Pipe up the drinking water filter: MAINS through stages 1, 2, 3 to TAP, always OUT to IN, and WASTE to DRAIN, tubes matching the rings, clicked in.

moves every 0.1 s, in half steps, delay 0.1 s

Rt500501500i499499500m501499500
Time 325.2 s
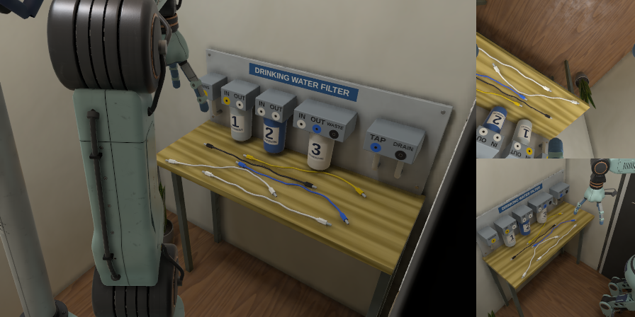C537 R457596430499600500412500547142t500418647i571541647m429541647e461537344

Ri496498501m504498501
Rt500520506i482490506m518490506
Rt500526507i482490505m518490505
Rt500526506i482490504m518490504
Rt500530501i482490502m518490502
Rt500533496i482489501m518490501
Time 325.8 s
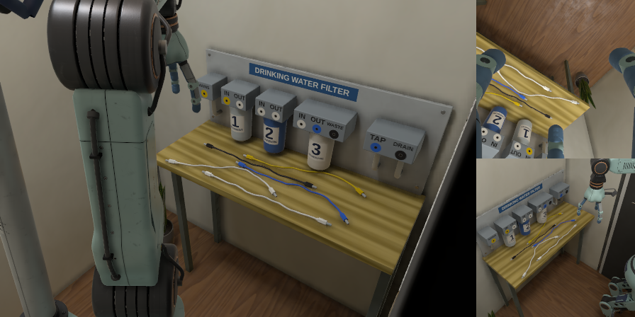C537 R457596430499600500412500547102t500443654i552530652m448530652e461537344

Rt500533493i483490500m517490500
Rt500531488i487492498m513492498
Rt500529485i491495498m509495498
Rt500527481i494496497m506496497
Rt500523478i495497497m505497497
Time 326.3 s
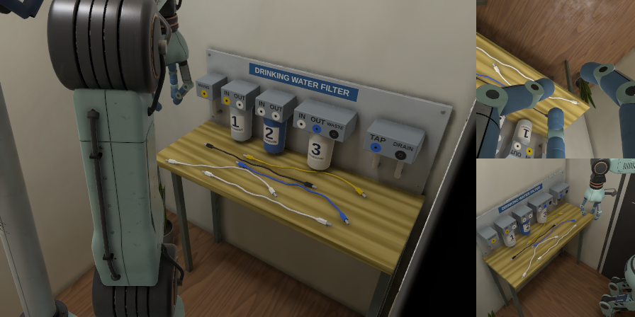C537 R457596430499600500412500547033t500495642i529517652m471517652e461537344

Rt500519480i495497497m505497497
Rt500515483i495498497m505497497
Rt500511481m503498498 B502502499
Rt500506490i498499499 B506506498
Rt500502494 B511511496
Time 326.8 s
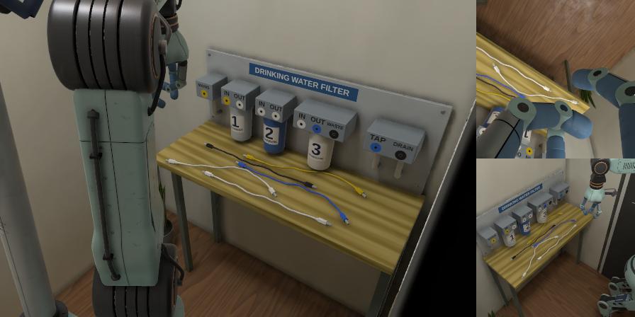C537 R457596430499600500412500547035t500526610i522513647m478513647e461537344

Rt500499497 B516517494
Rt500499497 B522522492
Rt500500496 B526527490
Rt500500496 B530530489
B532532488
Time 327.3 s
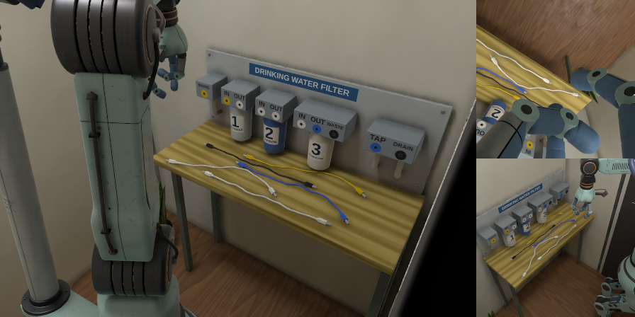C537 R455596443499600500413499549035t500527602i521512647m478512647e456537357

B534534487
B534535487
Rt500500501 B535535487
B534533487
Rt500501502 B531531488
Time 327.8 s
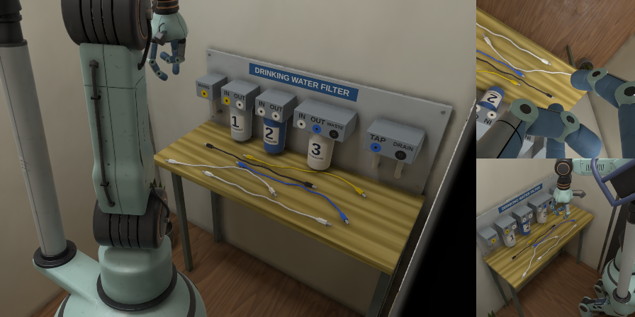C537 R452596469499600500416500554035t500527599i521512647m478512647e449537383

B527528490
Rt500501502 B524525491
B520521492
Rt500500501 B515515494
B510510496
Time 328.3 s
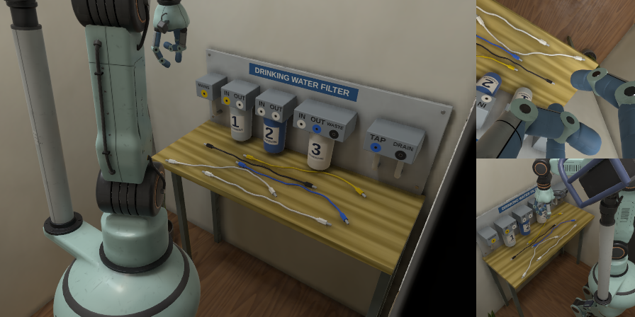C537 R451596489499600499418500557036t500529602i521512647m478512647e445537403

B505504498
hold
hold
hold
hold
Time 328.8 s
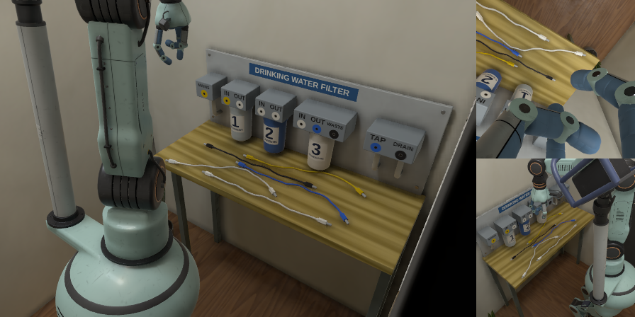C537 R452596492499600500418500557036t500528603i521512647m478512647e444537407

hold
hold
hold
hold
hold
hold
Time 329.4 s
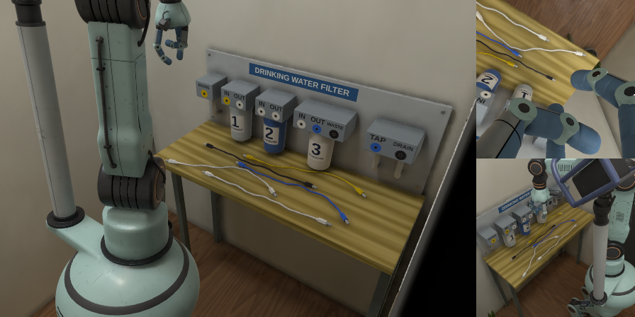C537 R451596492499600500418500557036t500528603i521512647m478512647e444537407

E487494
E465482
E445472
E443471
E460480
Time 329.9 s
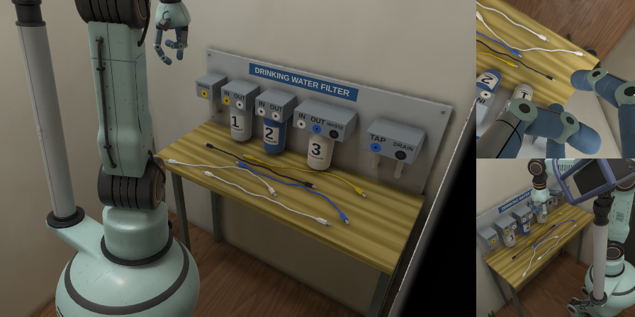C537 R451596493499600500418500557036t500529603i521512647m478512647e444537407

hold
hold
hold
hold
hold
hold
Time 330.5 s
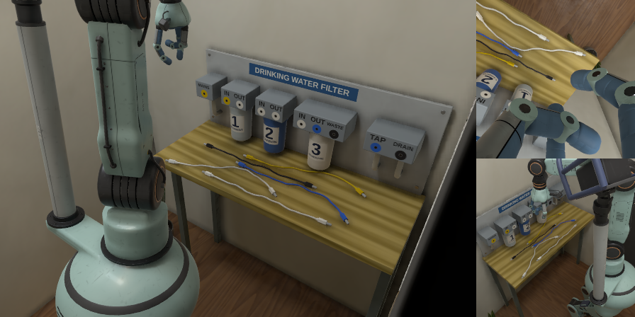C537 R451596493499600500418500557036t500529603i521512647m478512647e444537407

R500502500
R500510500e500508500
R500522500e500522500
R498534499e502536501
R498542499e502542501
R500552500e500542500
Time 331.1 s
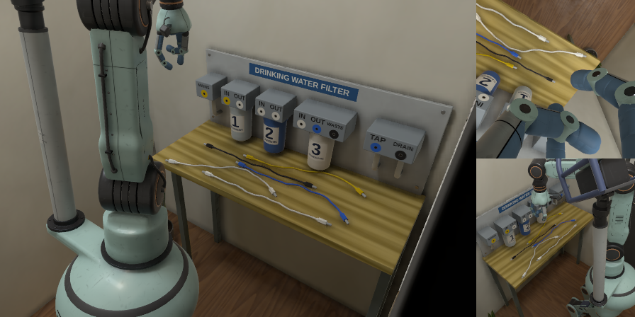C537 R451600493499600499418500557036t500528603i521512647m478512647e445541407

R500546500e500540500
R502538501e502538501
R502538501e502538501
R500536500e502538501
R500540500e503538500
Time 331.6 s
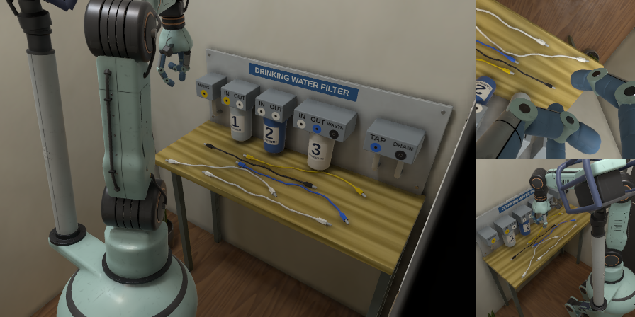C537 R452613493499600500418500557036t500528603i521512647m478512647e445553407

R500542500e502538501
R500540500e504540501
R500538500e504542501
R502540501e504542501
R502542501e506542502
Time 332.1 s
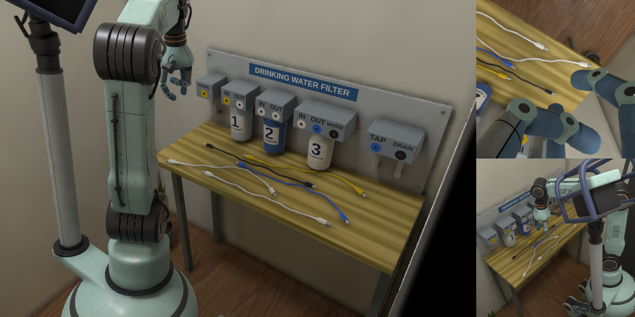C537 R451624493499600500418500557036t500529603i521512647m478512647e446563407

R500534500e507542500
R498522499e506538499
hold
hold
R500500500
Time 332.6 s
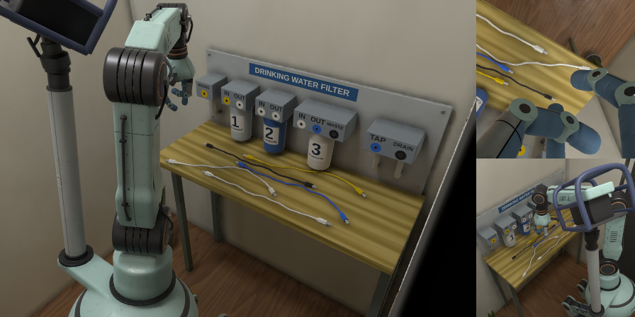C537 R451631493499600500418500557036t500529603i521512647m478512647e447573407

hold
hold
R516520509
R532542520500502503500
R548562529504504505500
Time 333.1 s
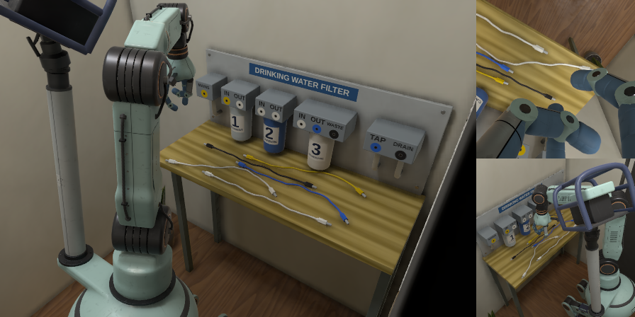C537 R453633493499600500418500557036t500528603i521512647m478512647e447573407

R561574535507506507500
R565580536508506510500
R567580537511508512500
R568582538512510514500
R568582535515510513500
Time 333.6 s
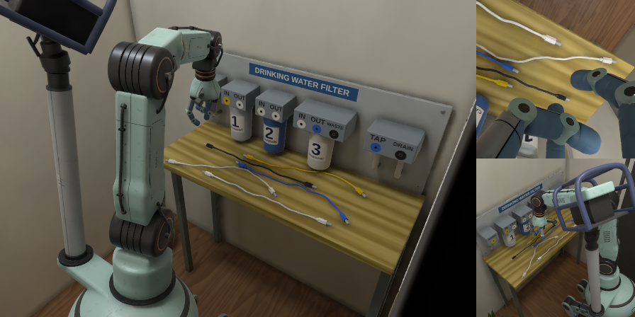C537 R468652503490599505422489562036t500528603i521512647m478512647e448574418

R568580535515512513500
R565580536516514516500
R567580537517514517500
R568582535520514517500
R565582536522514518500
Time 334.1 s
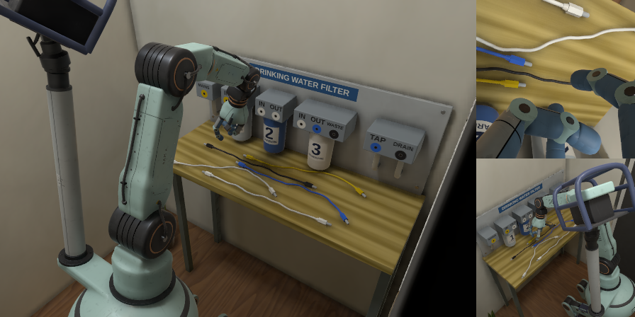C537 R486674513477595521433469567036t500529603i521512647m478512647e458581433

R562582536522516518500
R553576532521514515500
R542566527520512514500
R525548520515510510500
R514530512509506504500
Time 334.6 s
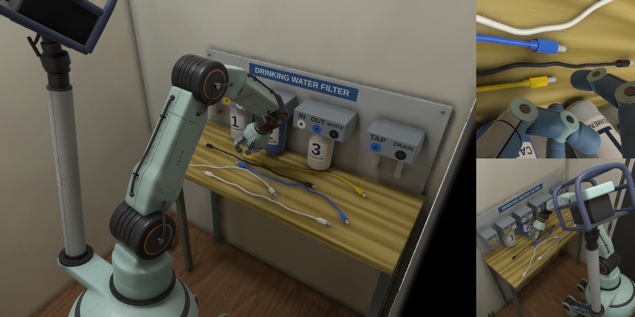C537 R501694523467585541448447567036t500528603i521512647m478512647e473592445

R504514505504504501500
hold
R500500500
hold
R500502503
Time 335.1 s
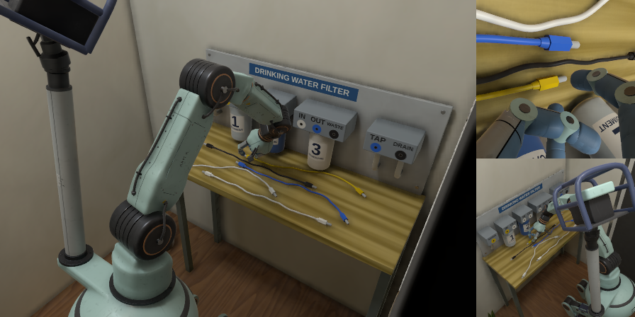C537 R503698525466582546452443566036t500528603i521512647m478512647e476594447

R501510513502502501500
R503518524502506501500
R504526529500510500500
R505532528500510500500
R501532516
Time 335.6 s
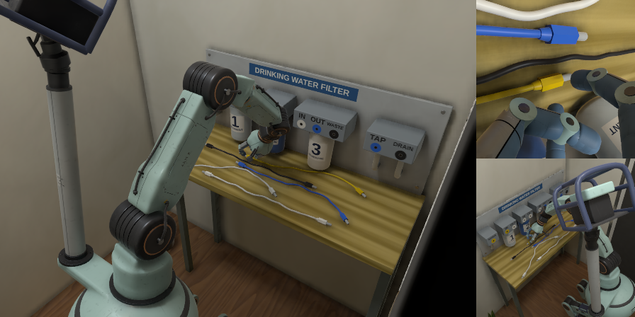C537 R504703530468582548455443569036t500529603i521512647m478512647e477597450

R501528506
R500518500
hold
hold
hold
Ri492495501m508496501
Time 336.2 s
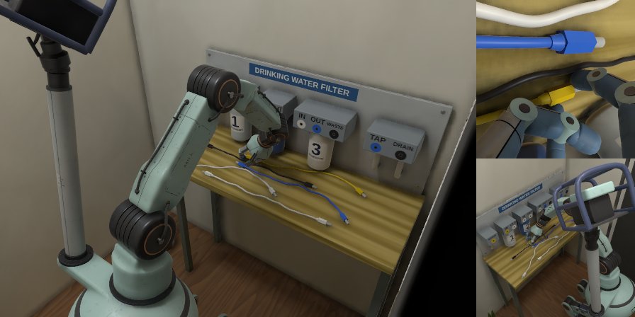C537 R504708531469582549456442569036t500529603i521512647m478512647e479600452

Ri487492495m513493495
Ri486491494m514492494
Ri485490492m515491492
Ri485491491m515492491
Rm516494491
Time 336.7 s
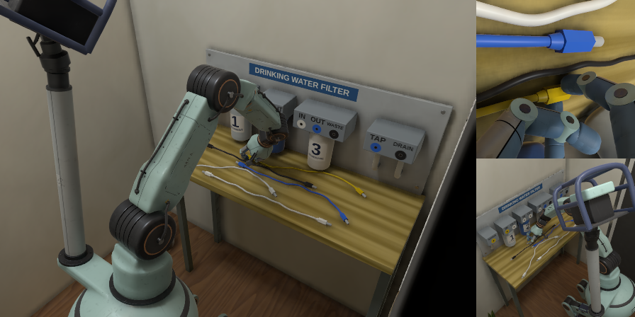C537 R504707531469582549456442569022t500528603i513506645m487505644e479600452

Ri485494492m515496492
hold
Rt500500499m514498493
Rt500500498
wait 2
R490484500500508500500
R479462502500516500500
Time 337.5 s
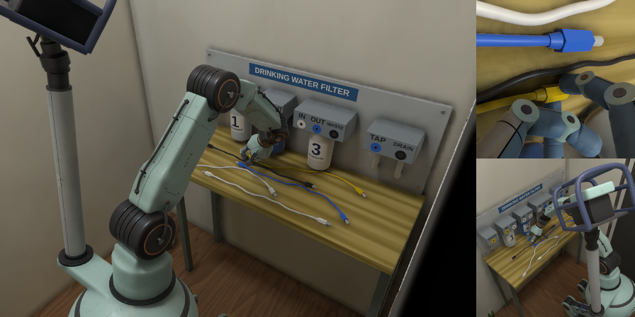C537 R504707531469582549456442569021t500528601i513505645m488503643e479600452

R460444511500524500500
R445438520500532500500
R434440527500536500500
R430444529500536500500
R430448534500536500500
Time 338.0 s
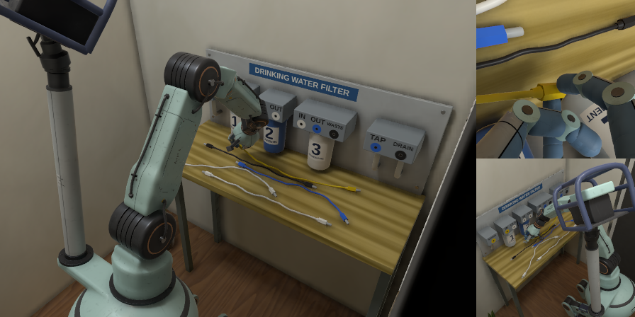C537 R493694535482582555475442578019t500528601i512503644m489502643e466589445

R430450534500536500500
R433456533500534500500
R439462531502530501500
R441464532502530501500
R440466529502528501500
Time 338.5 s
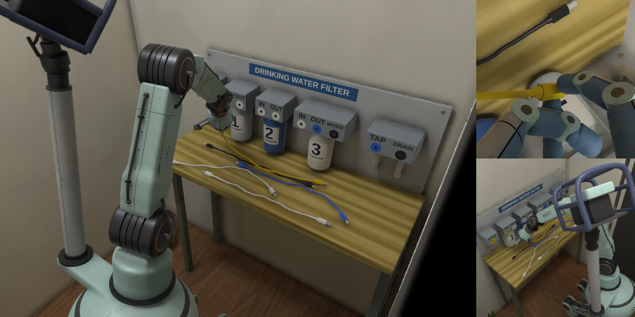C537 R475682544500582557500443582019t500528601i512503644m489502643e454582439

R442470527502528501500
R435474530499530502500
R427476534499534502500
R425480538502536501500
R424486542503536500500
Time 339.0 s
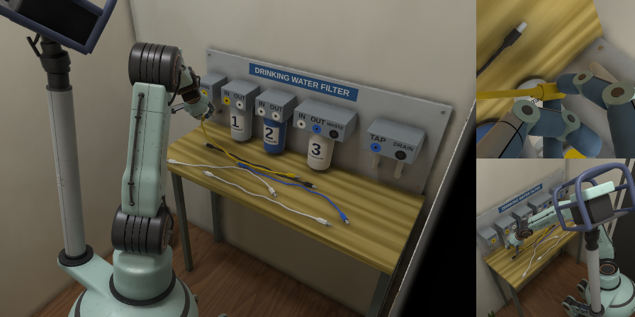C537 R458674552516582555523443579019t500528601i512503644m489502643e448582441

R441484546500534500500
R464478551500530500500
R487480542502522501500
R502486528502514501500
R505492513
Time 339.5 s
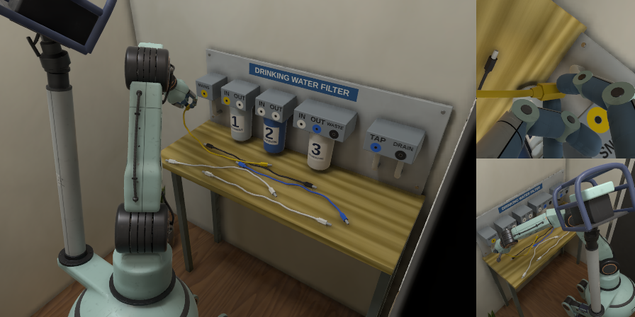C537 R445668564531582548544443569019t500528601i512503644m489502643e441588453

R502498504500502500500
hold
hold
R512490504500508500500
R524480507497514500500
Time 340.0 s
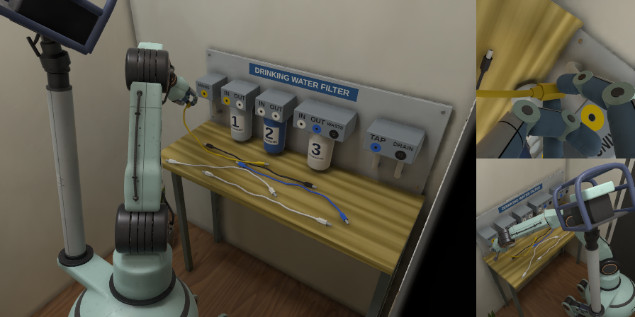C537 R446667566533582547547443567019t500528601i512503644m489502643e440589455

R530478509496516502500
R529478511496516502500
R526482511496512502500
R521488512499508502500
R517494514500504500500
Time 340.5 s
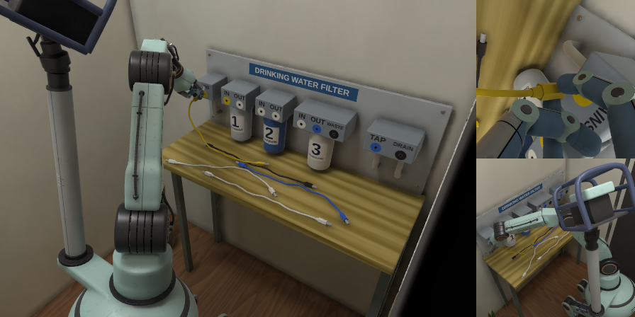C537 R454661568537584540557446562019t500528601i512503644m489502643e441592459

R511498515500502500500
R510500514
R510500514
hold
hold
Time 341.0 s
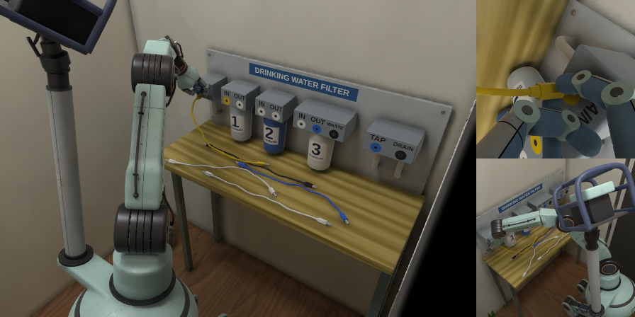C537 R457661572537584539558446561018t500528601i512501644m488501643e441595462

hold
R505498506
R508498513
R510500514
R508500513
